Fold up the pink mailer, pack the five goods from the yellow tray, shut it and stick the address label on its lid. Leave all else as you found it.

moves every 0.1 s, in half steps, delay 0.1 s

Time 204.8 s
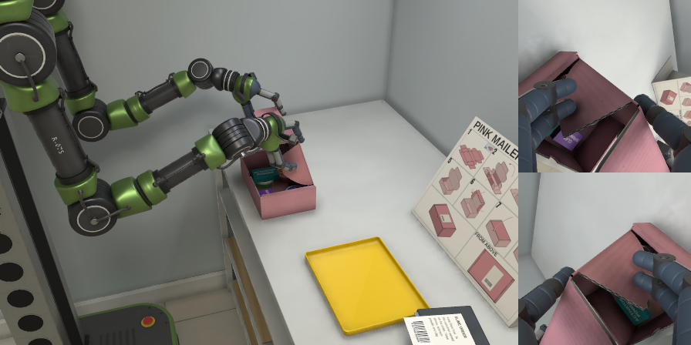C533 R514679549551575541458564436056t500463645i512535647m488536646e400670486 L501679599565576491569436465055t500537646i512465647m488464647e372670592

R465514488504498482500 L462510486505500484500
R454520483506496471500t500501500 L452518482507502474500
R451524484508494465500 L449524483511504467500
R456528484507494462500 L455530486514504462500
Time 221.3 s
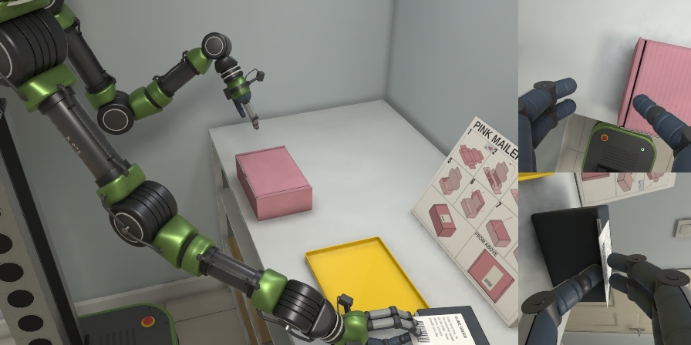C533 R563707425599510505510401500000t500492646i512510647m488510647e436655459 L485681605523594525540514410055t500537645i512465647m488464647e390667594

Ri500499499m500499499
Rt500506497i500497498m500496498
Rt500511494i500494497m500493496
Rt500513493i500491496m500490495
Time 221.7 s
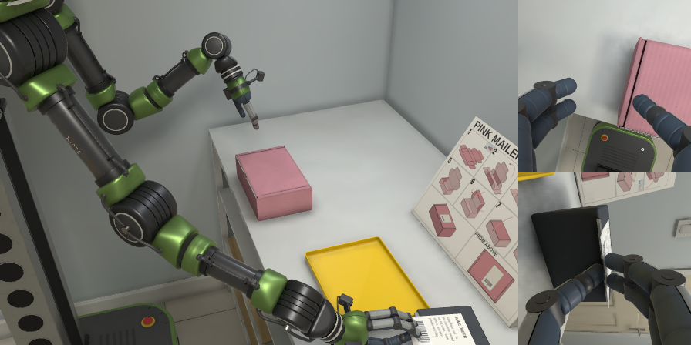C533 R563707425599510505510401500000t500494646i512508646m488508647e436655459 L485681605523594525540514410055t500537645i512465647m488464647e390667594

hold
R494496501i500490496
R492488502499500494500m500490496
R486476501500500488500
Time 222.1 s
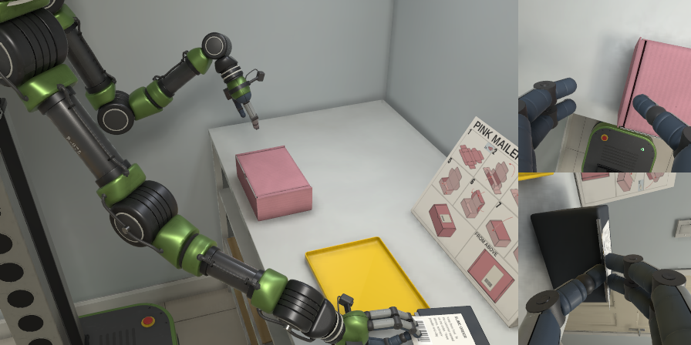C533 R563706425599510505510401500000t500495645i512508646m488508646e436655459 L485681605523594525540514410055t500537645i512465647m488464647e390667594

R472458499499500486500
R459442498501500484500
R444426499501500487500
R431418502
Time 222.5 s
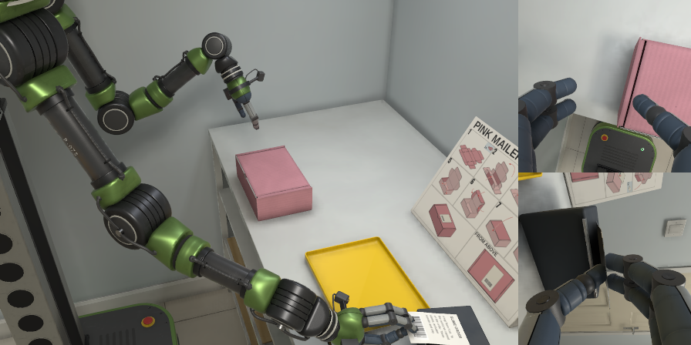C533 R558699424600503505503400500000t500495645i512508646m488508646e429660461 L485681605523594525540514410055t500537645i512465647m488464647e390667594

R418416515501500494500
R407422537500498496500
R409442571499496497500
R419462601498494499500
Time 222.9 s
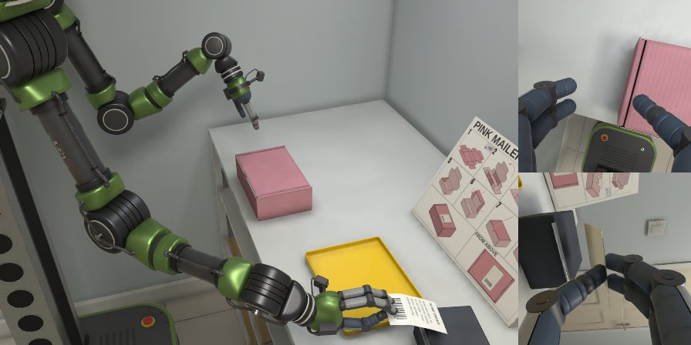C533 R547688427600501505501400499000t500495645i512508646m488508646e415666468 L485681605523594525540514410055t500537645i512465647m488464647e390667594

R429480623500492500500
R436490634500492500500
R439494636501492498500
R441496638501492498500
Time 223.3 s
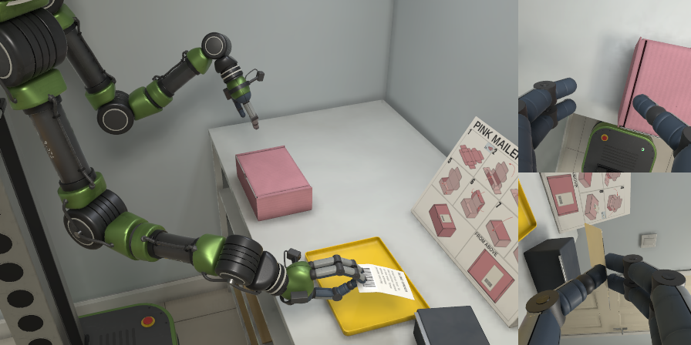C533 R535685448600501509501400500000t500495645i512508646m488508646e401670478 L485681605523594525540514410055t500537645i512465647m488464647e390667594

R441496638500492500500
R439496636500492500500
R439496636500492500500
R439498636500492500500
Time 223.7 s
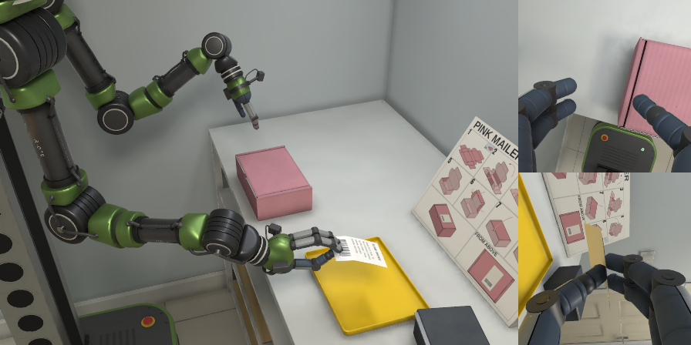C533 R528685467599502512502400500000t500495645i512508646m488508646e388671483 L485681605523594525540514410055t500537645i512465647m488464647e390667594

R441496638498492499500
R441498638500492500500
R439496636500492500500
R439498636500492500500
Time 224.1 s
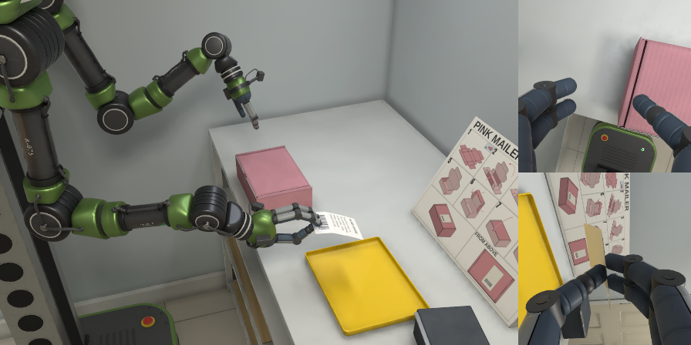C533 R519685488599502515502400500000t500495645i512508646m488508646e377670483 L485681605523594525540514410055t500537645i512465647m488464647e390667594

R439498636500492500500
R441496638500490500500
R441496638
R439496636500490500500
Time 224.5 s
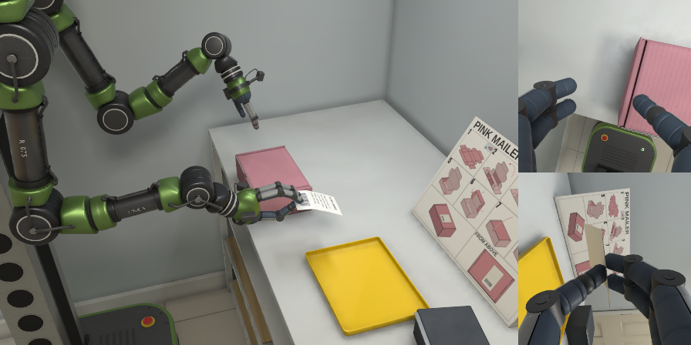C533 R509684512598503520503400500000t500495645i512508646m488508646e372669478 L485681605523594525540514410055t500537645i512465647m488464647e390667594

R439496636
R439496636500492500500
R441496638500492500500
R441498638500490500500
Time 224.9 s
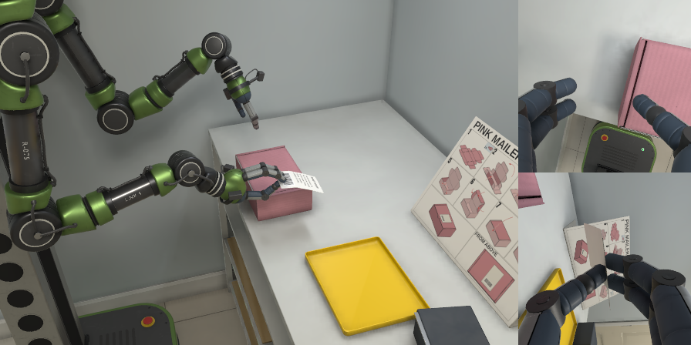C533 R501684531597503523503400501000t500495645i512508646m488508646e375669473 L485681605523594525540514410055t500537645i512465647m488464647e390667594

R441498638500490500500
R443502634499492502500
R459520623500492504500
R477538606498494508500
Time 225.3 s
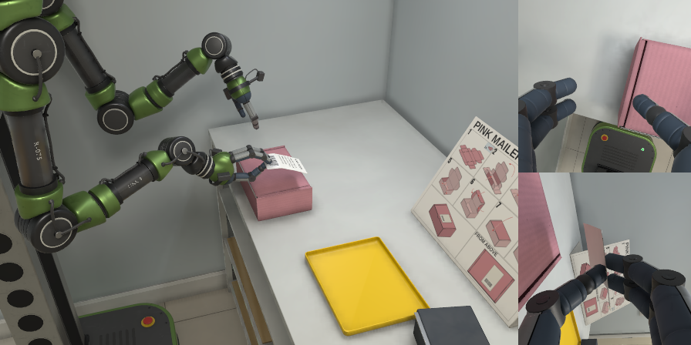C533 R493684552596503527503400501000t500495645i512508646m488508646e383670475 L485681605523594525540514410055t500537645i512465647m488464647e390667594

R491538572
R496524540
R497510517501498503500
hold
